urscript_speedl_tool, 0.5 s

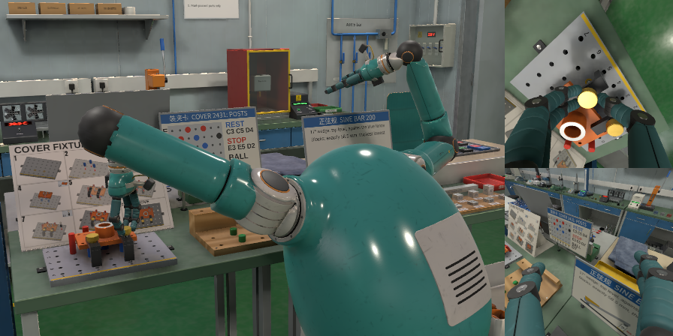R 264 144 1712, -77 42 49, 49 -11 86, 126, tips 0 -75 146, 12 74 147, -12 74 147. L -323 453 1310, -1 100 3, -26 3 -97, 22, tips 0 20 145, 12 -18 146, -12 -20 146. Base. Camera 547, 0 23 97, 100 1 0

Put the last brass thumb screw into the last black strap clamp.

speedl(in_tool([0.000, 0.000, 0.000, 0.00, 0.00, 0.00]), a=5) # right
rq_move(0) # right
set_thumb([0.000, 0.000, 0.000]) # right
set_index([0.000, 0.000, 0.000]) # right
set_middle([0.000, 0.000, 0.000]) # right
speedl(in_tool([-0.006, -0.005, 0.000, 0.02, 0.07, 2.14]), a=5) # left
rq_move(242) # left
set_thumb([0.000, 0.002, 0.000]) # left
set_index([0.000, 0.000, 0.000]) # left
set_middle([0.000, -0.002, 0.000]) # left
set_base([0.000, 0.000, 0.000])
